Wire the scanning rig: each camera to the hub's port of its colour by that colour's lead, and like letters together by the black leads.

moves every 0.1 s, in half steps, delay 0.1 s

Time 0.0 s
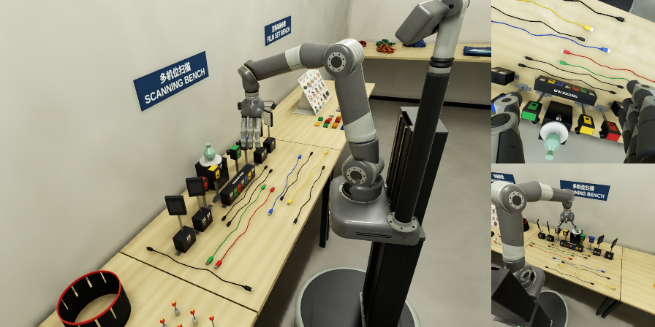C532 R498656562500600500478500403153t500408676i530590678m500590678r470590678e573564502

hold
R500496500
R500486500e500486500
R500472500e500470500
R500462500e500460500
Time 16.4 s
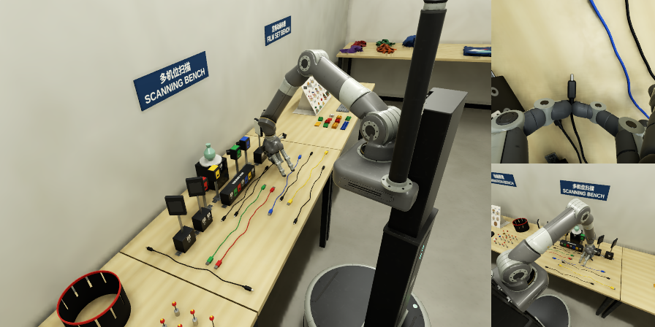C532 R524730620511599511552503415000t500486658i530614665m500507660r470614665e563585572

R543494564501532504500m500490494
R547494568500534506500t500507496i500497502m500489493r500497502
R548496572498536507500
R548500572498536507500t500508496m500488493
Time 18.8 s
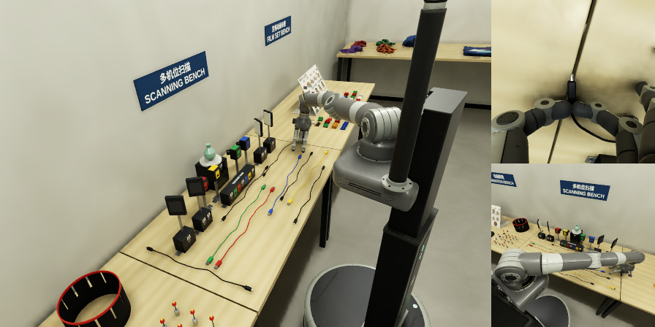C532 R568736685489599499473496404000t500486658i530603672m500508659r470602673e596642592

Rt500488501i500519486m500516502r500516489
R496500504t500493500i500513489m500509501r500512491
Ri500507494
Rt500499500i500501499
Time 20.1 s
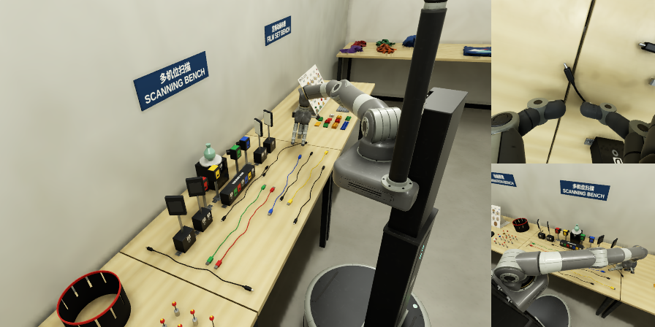C532 R568724685489599502474499404019t500478658i530625657m500520660r470624658e604627594

Rt500505497i500496503m500490496r500498501
Rt500501500i500502499m500499501r500501499
R496498490500504500500t500499501i500502498m500503502r500504497
R490496474500510500500r500503497
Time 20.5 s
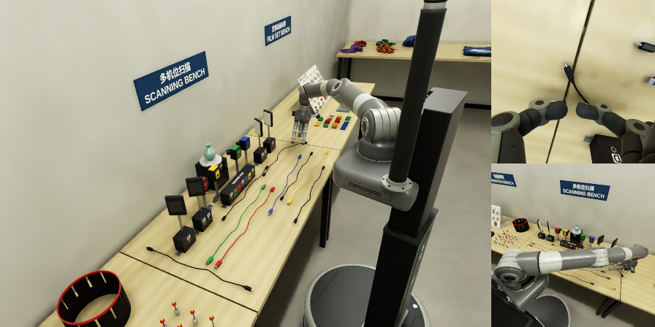C532 R568723685489599501474498404010t500481656i530622659m500513657r470620661e604626594

R486492461501514501500r500503497
R482490451503524500500
R476492445503538500500i500503497e524418488
R475494441504546502500i500503497e500412486
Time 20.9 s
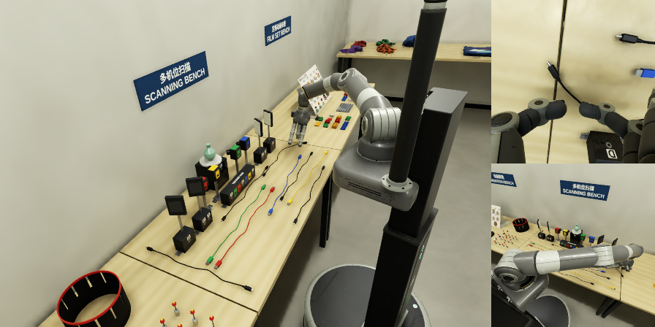C532 R565722678490599504462500408017t500479657i530619662m500518660r470624657e612613594

R477496440504552502500i500503497e484416482
R478494441504556502500i500506494e471424481
R478496444504556499500e464436479
R478496447504556499500e457444477
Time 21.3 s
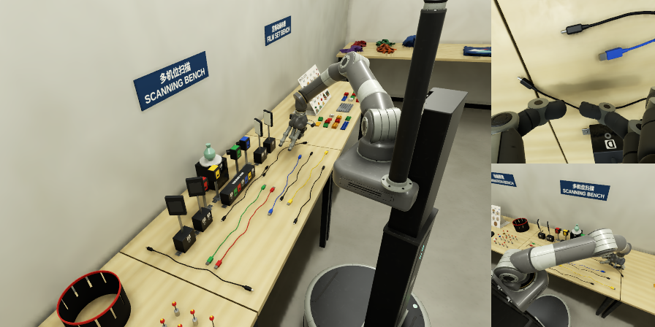C532 R559721665492599512429502430017t500478657i530618663m500519660r470624657e609594590

R478496447504556499500e443448474
R479494448503556497500
R475494447504556496500
R475496444504556496500
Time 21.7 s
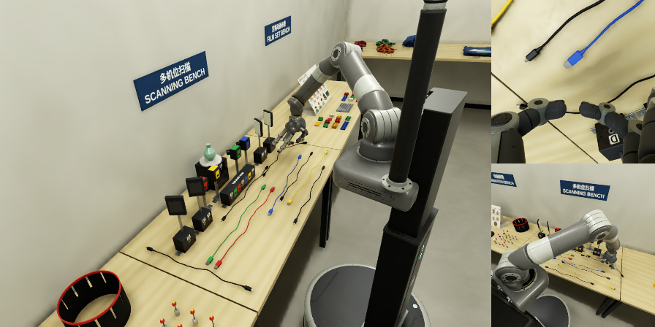C532 R555720653499598518406505466017t500478657i530619662m500519660r470624657e597582584

R475496441503556494500
R474496440503556494500
R472498438503552494500
R475504441502540496500
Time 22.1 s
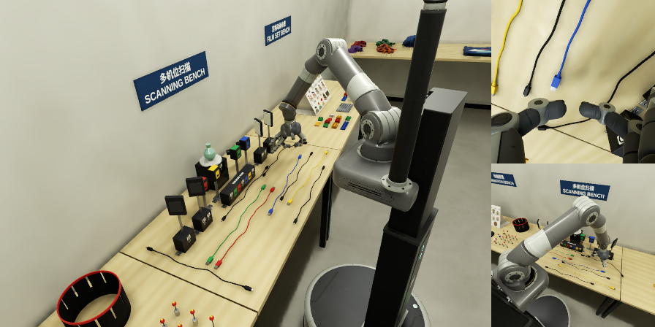C532 R549719640510598519401509509017t500478657i530619662m500519660r470624657e580576576

R482510457500522497500
R490514474499508499500
R496510490
hold
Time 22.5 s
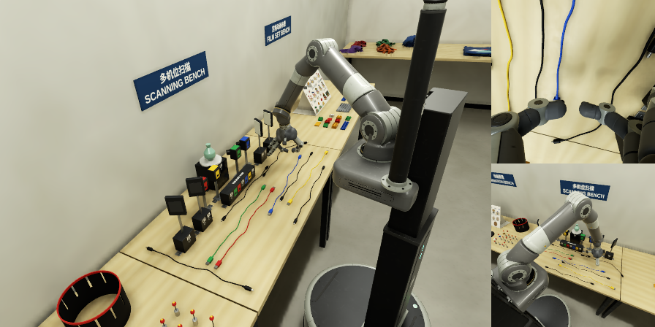C532 R545721630516597517405510529017t500478657i530619662m500519660r470624657e571575571

R500498500500500500500
hold
R500500500
R499512496500504500500
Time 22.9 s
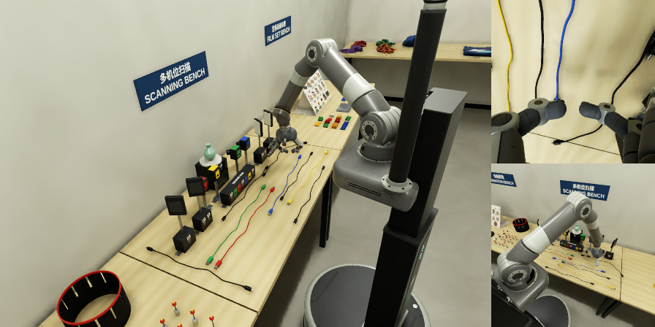C532 R545721630516597517405511529017t500478657i530619662m500519660r470624657e570575571

R496540487500514500500
R494556481500516500500
R496548487500510500500
R502530496
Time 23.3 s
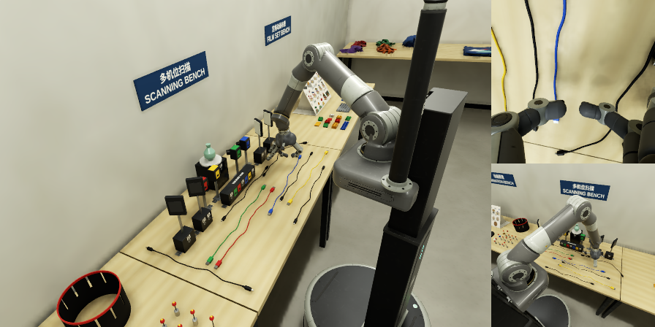C532 R544728628517597515408511537017t500478657i530619662m500519660r470624657e567580572

R501516499
R506508497
R519502491
R532500484i500506495
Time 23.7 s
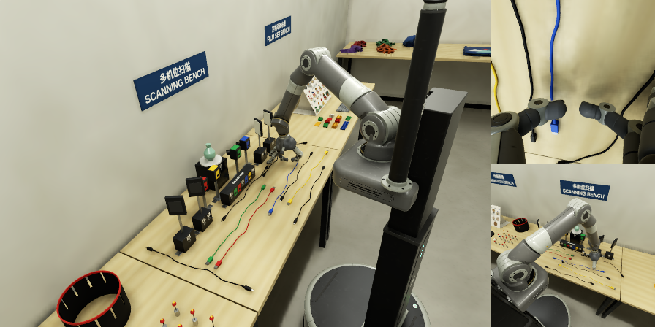C532 R545733627518597515408511538017t500478657i530619662m500519660r470624657e565583573

R537500481i500506494
R537500481i500504496
R535500481i500503497
R535498481i500505495
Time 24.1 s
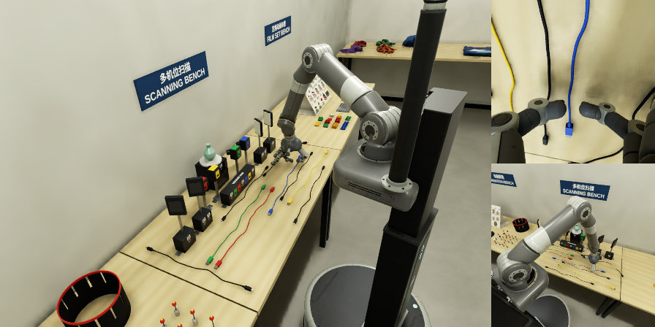C532 R552733623517597515408510538017t500478657i530622660m500519660r470624657e567580572

R537500481
R530496485
R512482495
R493474493499498499500
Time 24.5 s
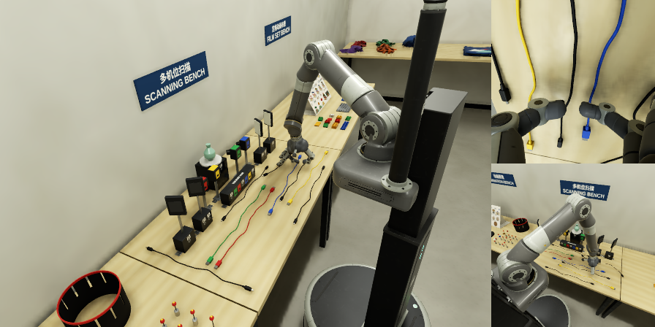C532 R560733619517597515408510538017t500478657i530622659m500519660r470624657e569576571

R473474476499492499500
R452476457499480501500
R437478438497466503500e484470468
R429476430497454503500e483468464
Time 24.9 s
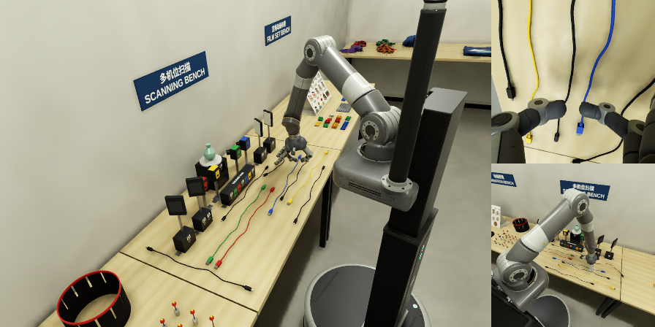C532 R554727614516597516405510531017t500478657i530622659m500519660r470624657e567571567

R428478428497446503500e483470464
R429480430496444501500e487476468
R433484434496444501500
R436486437494444503500
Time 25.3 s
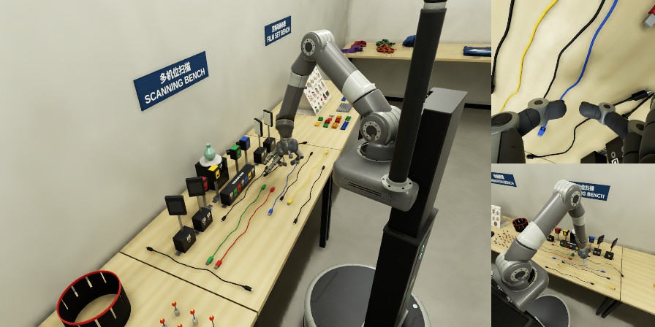C532 R538722598507598518401509491017t500478657i530622659m500519660r470624657e564564559

R439488437493444501500
R440488441494444500500
R441490443494442500500
R443492444494442500500
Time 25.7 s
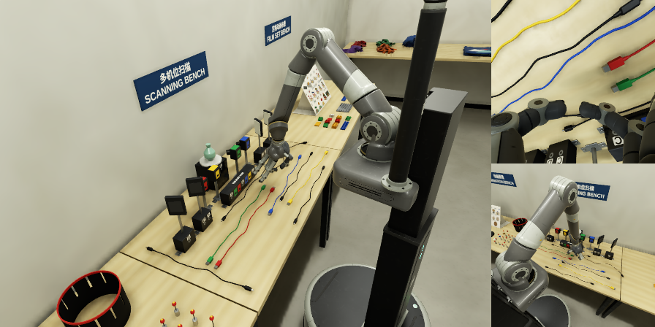C532 R524719584499599516414507449017t500478657i530622659m500519660r470624657e563562555

R444494446494444500500
R443494444494444500500
R443494444494444500500
R444496446494444497500
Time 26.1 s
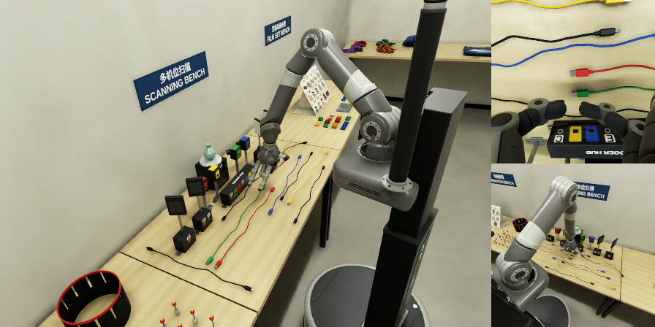C532 R511718572494599510445505416017t500478657i530622659m500519660r470624657e563563556

R444496446494442497500
R443498444496442498500
R441500443497444497500
R440500441496444496500
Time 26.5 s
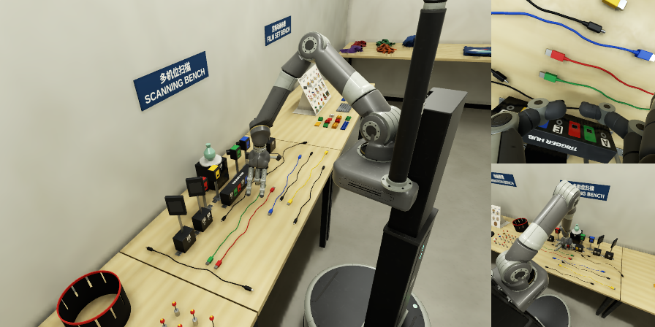C532 R498717559493600504488503401017t500478657i530622659m500519660r470624657e560568559

R438500440497442497500
R438502440499442496500
R434504435499442496500
R429506432499444496500
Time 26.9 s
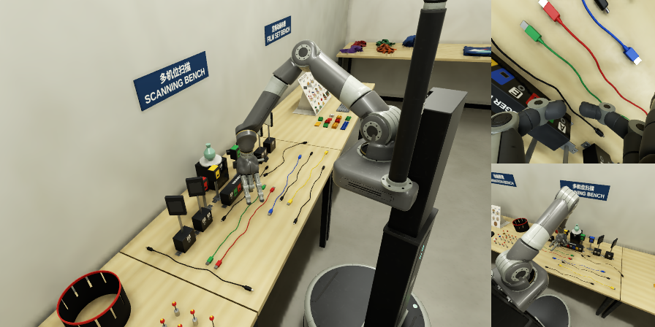C532 R484717545496600500532501405017t500478657i530622659m500519660r470624657e553575559

R427510431502446496500
R427512431502448496500
R434514435500456497500e449550468
R445518447500468500500
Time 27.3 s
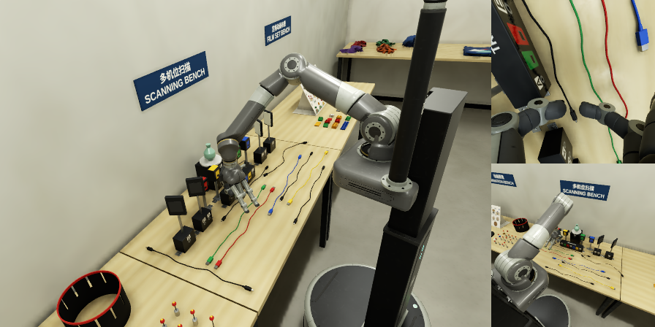C532 R468719530501600499568499427017t500478657i530622659m500519660r470624657e540586552

R463520466500482500500
R477516478500492500500
hold
hold
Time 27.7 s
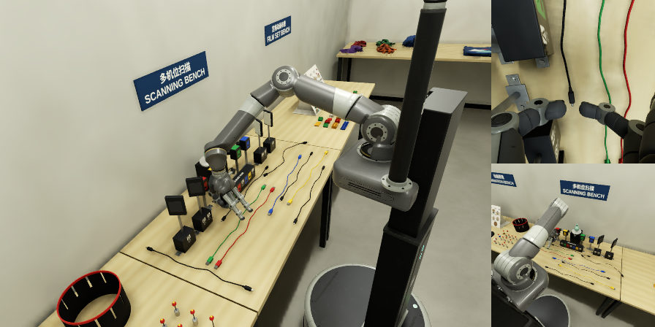C532 R459723521502600499580498440017t500478657i530622659m500519660r470624657e532594547

R501498501
hold
R500508500
R501524504
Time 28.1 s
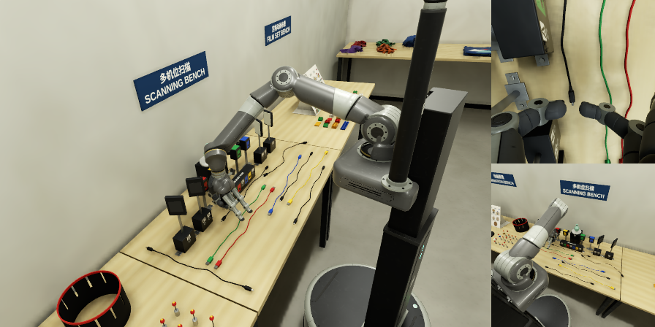C532 R459723521502600499580498440017t500478657i530622659m500519660r470624657e532594547

R503540509501498501500
R504546510501496501500
R504544507
R504536504
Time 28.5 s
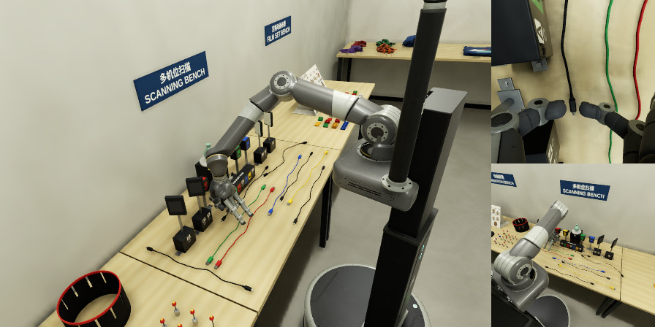C532 R459731522501600499581499441017t500478657i530622659m500519660r470624657e531599547

R503528503
R500520503
R500516500t500505500i500503497m500495500
hold
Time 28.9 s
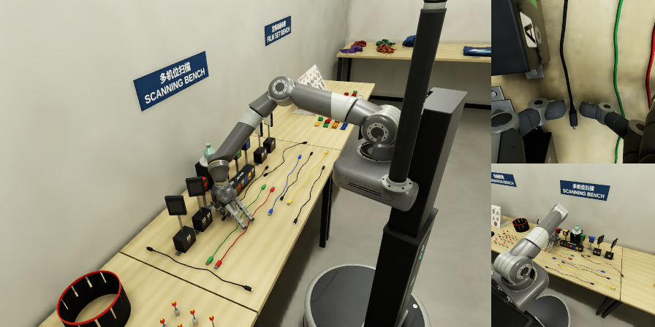C532 R460738523501600499581499441017t500478657i530622659m500519660r470624657e529603547

hold
Rt500503501m500496501
Rt500503501m500496501
Rm500495500
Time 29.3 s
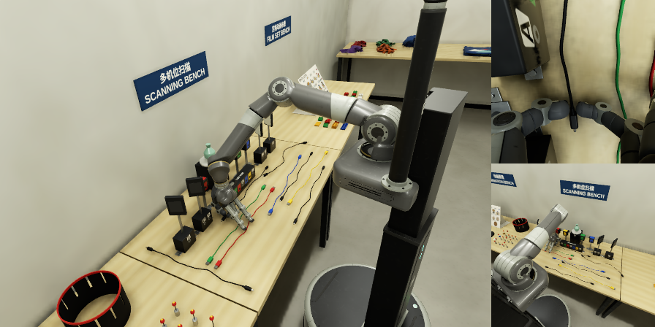C532 R459738523501600500581499441007t500483657i530621660m500514660r470624657e529604547

Rt500504500m500495500
Rt500504500m500496500
Rt500502498i500503498m500495497r500499501
Rt500503498i500501499m500494497r500496504
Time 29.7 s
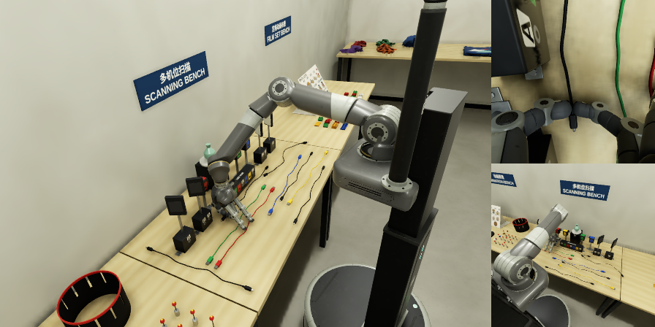C532 R459738523501600500581499441001t500486658i530621660m500510660r470624657e529604547

R501500499r500494505
R501492499i500497502r500495504
R506480497500504500500i500496503r500498502
R519466496499514501500i500495504r500497502
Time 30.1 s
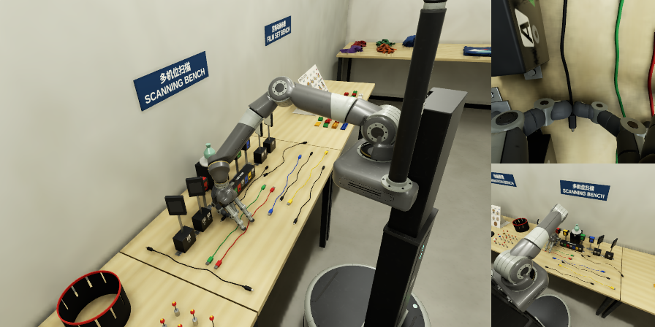C532 R460738523501600499581499441000t500486658i530621660m500509660r470619662e529603547

R530464494497526500500i500495504r500496503
R540472493497542500500i500495504r500497502e521464513
R543484490497554500500i500497502r500497502
R543490490497558500500r500498501
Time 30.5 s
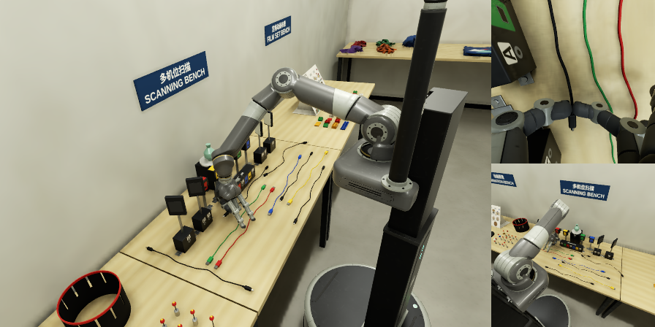C532 R466731522500600498567498426000t500486658i530615665m500509660r470616664e533595549

R541492492497558500500r500499500
R539492491497556500500i500502499r500501499
R534488498497556500500r500502499
R525478507499556501500
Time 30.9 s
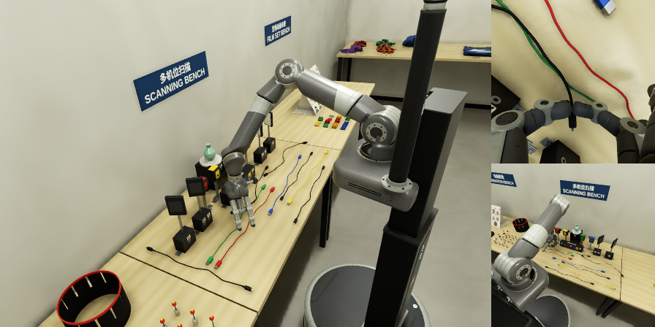C532 R475729520498600496528497404000t500486658i530614665m500509660r470614665e537587548

R521470516499556501500i500500499
R521468519497558500500
R525476526499558501500
R533486535499556501500e524468502
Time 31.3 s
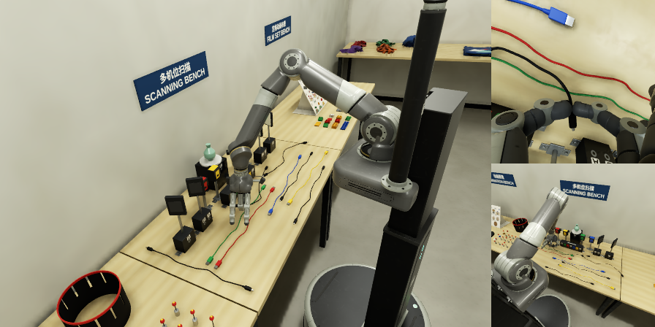C532 R480723522495600496484496401000t500486658i530615664m500509660r470616664e541577547

R535502541499546501500e520480506
R531530548500526500500e505504512
R517544542e496526520
R496538528i500501500e491532519
